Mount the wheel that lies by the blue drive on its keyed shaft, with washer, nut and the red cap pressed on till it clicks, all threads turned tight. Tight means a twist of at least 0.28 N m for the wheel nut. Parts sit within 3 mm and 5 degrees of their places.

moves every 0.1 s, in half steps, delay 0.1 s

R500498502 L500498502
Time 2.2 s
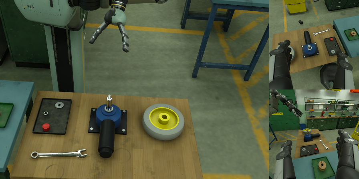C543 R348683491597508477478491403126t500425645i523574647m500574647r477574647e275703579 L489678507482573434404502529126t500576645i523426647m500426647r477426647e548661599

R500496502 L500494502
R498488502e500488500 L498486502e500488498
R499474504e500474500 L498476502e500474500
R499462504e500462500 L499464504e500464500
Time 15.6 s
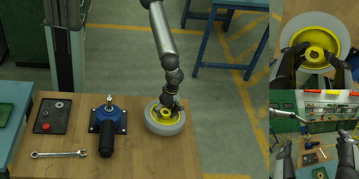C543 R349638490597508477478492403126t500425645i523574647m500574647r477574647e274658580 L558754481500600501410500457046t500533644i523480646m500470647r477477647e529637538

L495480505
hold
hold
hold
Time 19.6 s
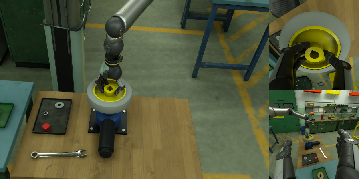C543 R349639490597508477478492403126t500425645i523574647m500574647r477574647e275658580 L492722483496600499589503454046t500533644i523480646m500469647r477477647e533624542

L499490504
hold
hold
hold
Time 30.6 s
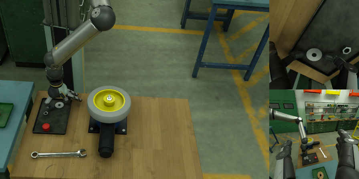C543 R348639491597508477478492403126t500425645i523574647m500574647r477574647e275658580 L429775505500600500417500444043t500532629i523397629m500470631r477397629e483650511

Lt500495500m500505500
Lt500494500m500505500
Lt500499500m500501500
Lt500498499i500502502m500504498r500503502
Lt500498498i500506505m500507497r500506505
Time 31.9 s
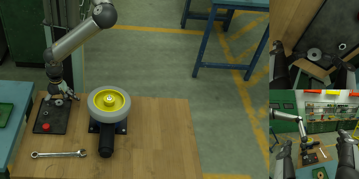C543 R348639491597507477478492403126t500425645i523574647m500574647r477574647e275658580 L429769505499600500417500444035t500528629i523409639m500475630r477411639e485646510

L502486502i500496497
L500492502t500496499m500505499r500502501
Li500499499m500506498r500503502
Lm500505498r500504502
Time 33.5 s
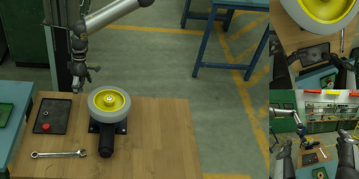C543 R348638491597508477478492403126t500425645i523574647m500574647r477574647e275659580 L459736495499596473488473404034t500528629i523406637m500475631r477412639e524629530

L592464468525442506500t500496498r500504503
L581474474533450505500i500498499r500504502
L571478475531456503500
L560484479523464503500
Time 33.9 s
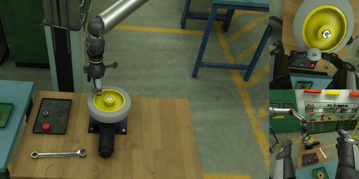C543 R348638491597508477478492403126t500425645i523574647m500574647r477574647e275658580 L479728488502600491531491405034t500528629i523409639m500475631r477416642e529624537

L548492485514476502500
L539498490506486499500
L526502496502494498500
L514504500
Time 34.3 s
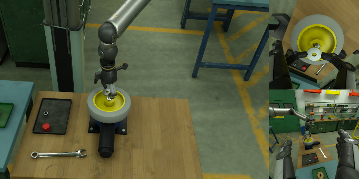C543 R348639490597508477478492403126t500425645i523574647m500574647r477574647e275658580 L491727484501600504550503413034t500528629i523409638m500475631r477418643e529624536

L504504501
hold
L500500502
Lm500505498
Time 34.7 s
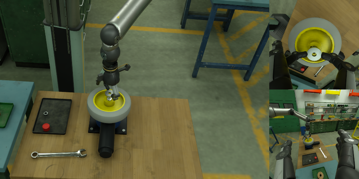C543 R348639490597508477478492403126t500425645i523574647m500574647r477574647e275658580 L492728483502600504550503414034t500528629i523409638m500475631r477418643e529624536

Lt500497499i500499499m500504499r500497499
Li500497498r500495497
Lr500494497
Li500499499m500504498r500495497
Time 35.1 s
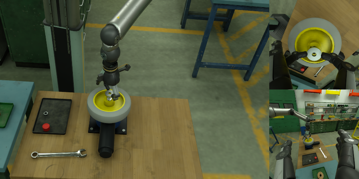C543 R348638491597508477478492403126t500425645i523574647m500574647r477574647e275658580 L493728483502600504550503413034t500527629i523408638m500475631r477415642e529624536

L498498502i500498499
L496498503
Li500500499r500498499
L498496502
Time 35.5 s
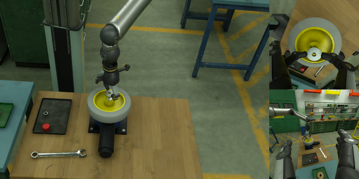C543 R348639490597508477478492403126t500425645i523574647m500574647r477574647e275658580 L492728483502600504550503414034t500527629i523405636m500475631r477411639e529624536

Li500502501
Li500503502
L500502502
L500508500504500497500
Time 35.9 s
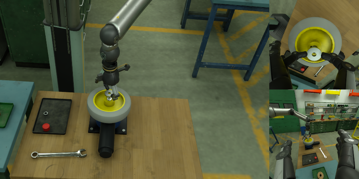C543 R348638491597508477478492403126t500425645i523574647m500574647r477574647e275658580 L492728483502600504550503413034t500527629i523408637m500475631r477409638e529624536

L500512500505500495500
L498514500
L498516502
L500518502
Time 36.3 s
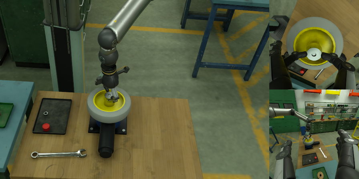C543 R348639490597508477478492403126t500425645i523574647m500574647r477574647e275658580 L492731483504600507550504414035t500527629i523409638m500475631r477409638e526625533

L500516502
L500512502
L500508502
hold
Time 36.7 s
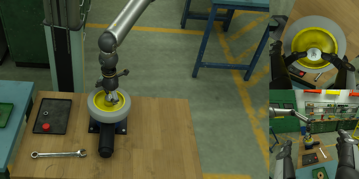C543 R348638491597508477478492403126t500425645i523574647m500574647r477574647e275658580 L492735483504600507550504414035t500527629i523409638m500475631r477409638e526627532

L498498502
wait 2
Lt500499499m500503499
Lt500501500m500501500
Lm500499500
Lt500501500
Lt500502500m500498500
Lt500504500i500495497m500496500r500495497
Lt500507502i500492494m500493501r500492494
Li500491493r500491493
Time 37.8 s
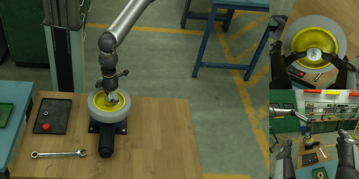C543 R348638491597508477478492403126t500425645i523574647m500574647r477574647e275658580 L492735483504600507550504414038t500529629i523409638m500473631r477408638e525627532

Lt500504501i500493494r500493494
Li500495496
L500490502498500500500
L501474504494500503500
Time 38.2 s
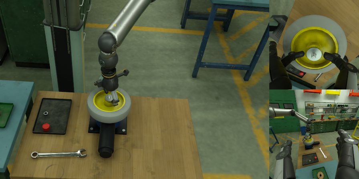C543 R348638491597508477478492403126t500425645i523574647m500574647r477574647e275658580 L492735483504600507550504414049t500534630i523399631m500467632r477399631e525627532

L499464504491500505500i500499499r500499499
L499464506493500505500
L501472504495500505500
L500482502
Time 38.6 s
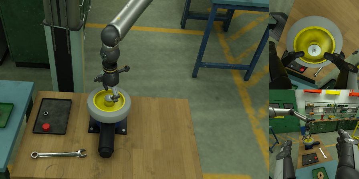C543 R348638491597508477478492403126t500425645i523574647m500574647r477574647e275658580 L492729483501600502550501414049t500534630i523398629m500467632r477398629e530625537

L498490502498500502500
hold
hold
L500498502
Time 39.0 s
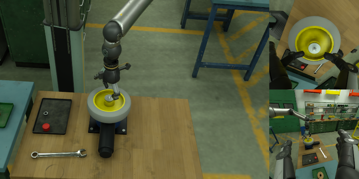C543 R348639490597508477478492403126t500425645i523574647m500574647r477574647e275658580 L492726483499600500550500413049t500534630i523397629m500467632r477398629e531625539

hold
L486488504498490498500t500497499m500503499
L462470506496474499500t500493499m500507499e493488491
L436464506488458500500t500490499m500510499e492486489
L418476508476444500500t500501500i500501501m500501500r500501501e488496486
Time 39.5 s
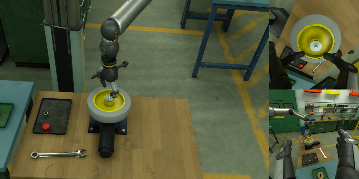C543 R349638490597508477478492403126t500425645i523574647m500574647r477574647e275658580 L489724484500600498558499418045t500533630i523397629m500469631r477398629e531623539

L409494512470436502500t500497499i500500501m500501499r500499500e485506480
L407512512467434509500t500496499m500503499e480516473
L408526508472434516500t500497499i500501501r500501500e470518462
L412536507483432523500t500496499i500504503m500507498r500504503
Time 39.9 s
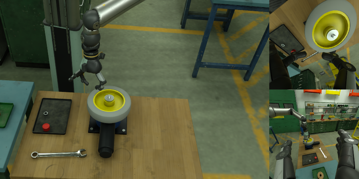C543 R348638491597508477478492403126t500425645i523574647m500574647r477574647e275659580 L470722485502598479588488454037t500528629i523397629m500474631r477397629e528624535

L412546507492430526500t500499500i500499499m500502500r500499499
L416552505498432527500t500501500m500501500r500497497
L416556505500432528500t500498499i500498498m500503499r500497498
L418558506502432528500t500499500i500496497m500499501r500496496
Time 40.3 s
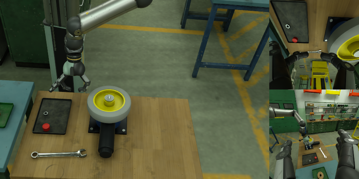C543 R348639490597508477478492403126t500425645i523574647m500574647r477574647e275658580 L450732486498596472600504504029t500526629i523401632m500478630r477401633e517631525

L422560506508432523500i500497498m500502500r500497497e431548460
L426562503517432520500m500498501r500497497e421546459
L432562502524434515500i500497497
L437558501526438508500
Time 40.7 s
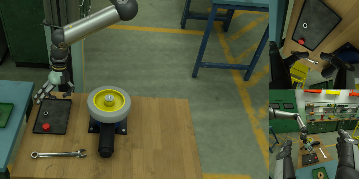C543 R348638491597508477478492403126t500425645i523574647m500574647r477574647e275658580 L432746488494597478582517554028t500525629i523399631m500479630r477398630e502641516

L443554500523442503500
L454550503516450500500
L464542503510464500500
L474536502504480501500
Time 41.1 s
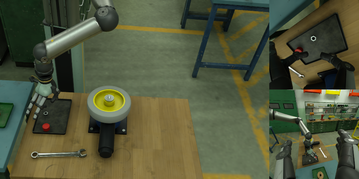C543 R348639490597508477478492403126t500425645i523574647m500574647r477574647e275658580 L420759489498600494550506586029t500525629i523398629m500478630r477398629e485652512

L484528502502492500500
L494518501500498500500
L498508502
L500504502
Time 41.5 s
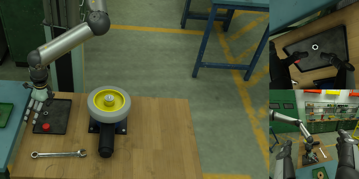C543 R348639491597508477478492403126t500425645i523574647m500574647r477574647e275658580 L415765489499600497542503591029t500525629i523397629m500478630r477398629e478657512

hold
hold
hold
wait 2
L504498501
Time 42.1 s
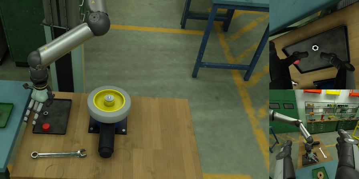C543 R348639491597507477478492403126t500425645i523574647m500574647r477574647e275658580 L415766489498600497542504591029t500525629i523397629m500478630r477398629e478657512

hold
hold
hold
L500518502504500497500
L499536504506500497500e467514499
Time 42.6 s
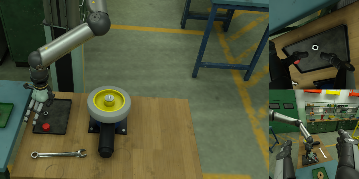C543 R348639491597507477478492403126t500425645i523574647m500574647r477574647e275658580 L415766489498600497542504591029t500525629i523397629m500478630r477398629e478657512

L499540504
L500532502502500500500
L502524502
L502514502
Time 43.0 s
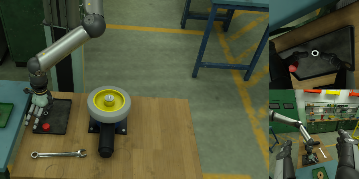C543 R348639490597507477478492403126t500425645i523574647m500574647r477574647e275659580 L415774490500600500542500591029t500525629i523397629m500478630r477398629e473661513

hold
L502502502
Lt500499500r500502502
hold
Lt500498500m500501500
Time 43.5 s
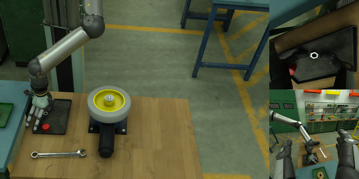C543 R348639491597507477478492403126t500425645i523574647m500574647r477574647e275659580 L415776490500600500542500591029t500525629i523397629m500478630r477396628e473662513

Lt500495500m500505500
Lr500501501
Lm500505500
Lt500497500m500505500
Lm500505500
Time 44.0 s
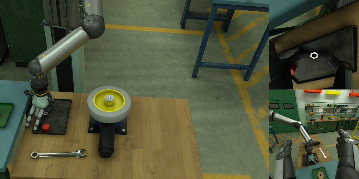C543 R348639491597507477478492403126t500425645i523574647m500574647r477574647e275659580 L415776490500600500542501591020t500520629i523397629m500482630r477396628e473662513

Lt500497500m500505500
Lt500501500m500501500
Lt500499499i500502502m500503498r500504503
Lt500497498i500506505m500506497r500506505
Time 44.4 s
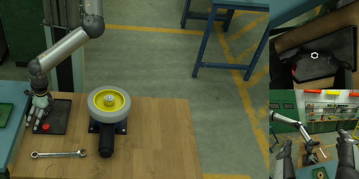C543 R348639491597507477478492403126t500425645i523574647m500574647r477574647e275659580 L415776490500600500542500591016t500519629i523397629m500485631r477396628e473662513

L502500502t500496498m500507496
L502494502t500495498i500506505m500508497r500506505
L502484502t500495498i500506505r500506505
L502476502i500507505r500506505
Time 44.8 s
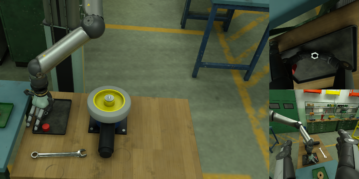C543 R348639490597507477478492403126t500425645i523574647m500574647r477574647e275659580 L415775490500600500542500591014t500519628i523403634m500487630r477402632e473661513

L502472502t500495498i500507505r500506505
L502472502i500507504r500507505
L500474502i500507504m500508496r500507504
L500478502i500507504r500507504
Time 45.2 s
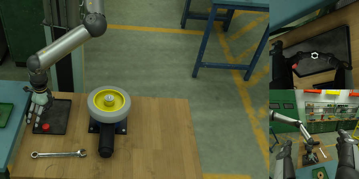C543 R348638491597507477478492403126t500425645i523574647m500574647r477574647e275659580 L415769490500600500542500591014t500519628i523412640m500486630r477409638e475659512

L500484502i500507504r500507504
Li500506503r500507504
Lr500507504
hold
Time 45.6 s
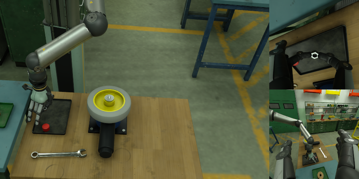C543 R348639491597507477478492403126t500425645i523574647m500574647r477574647e275659580 L415767490500600500542500591014t500519628i523419644m500487630r477417643e476658512

Li500502501r500503501
L505494503500498500500
L512468502496490501500
L523442503490482503500i500501500r500501500e546468499
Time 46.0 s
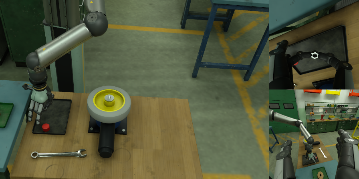C543 R348639491597507477478492403126t500425645i523574647m500574647r477574647e275659580 L415766490500600500541500591014t500519628i523422645m500487630r477421645e476657512

L545428503481474509500
L567424504472466514500
L583430504470462515500
L593436502473462512500
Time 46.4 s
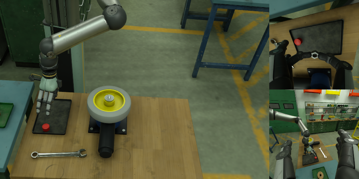C543 R348639491597507477478492403126t500425645i523574647m500574647r477574647e275658580 L427750489494598483519518597014t500519628i523422645m500487630r477422645e494650515

L601440499483460509500
L609444496493456505500
L610450494501456504500e568458548
L610454494505458503500e560458548
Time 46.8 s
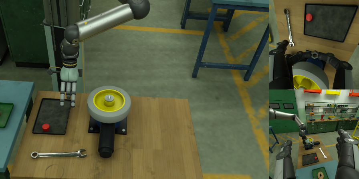C543 R348638491597508477478492403126t500425645i523574647m500574647r477574647e275658580 L449737487497596471487528595014t500519628i523422645m500487630r477422645e517643527

L610460494512458502500e544464540
L600468495523462503500
L590474493529468504500
L582478492529470506500
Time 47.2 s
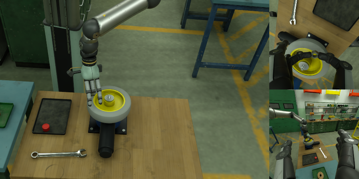C543 R348638491597508477478492403126t500425645i523574647m500574647r477574647e275658580 L473729485502598483459517590014t500519628i523422645m500487630r477422645e528635536

L572484495525474504500
L560488497517478504500
L548494499508486501500
L536500501504494499500
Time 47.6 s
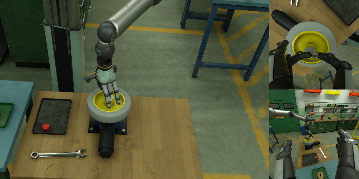C543 R348639490597508477478492403126t500425645i523574647m500574647r477574647e275658580 L488727483500600499443501582014t500519628i523422645m500487630r477422645e530633539

L522504501
L510506500
L504504501
hold
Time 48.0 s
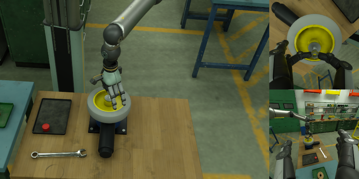C543 R348638491597508477478492403126t500425645i523574647m500574647r477574647e275658580 L492728483500600500442500581014t500519628i523422645m500487630r477422645e531633540

hold
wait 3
L496498503
hold
hold
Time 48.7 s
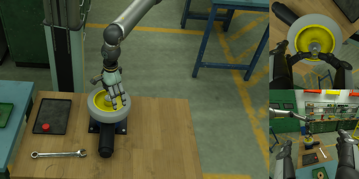C543 R348638491597508477478492403126t500425645i523574647m500574647r477574647e275658580 L492728483500600500442500581014t500519628i523422645m500487630r477422645e531633540

hold
L498504500500494500500
L496508499500490500500
L496512501
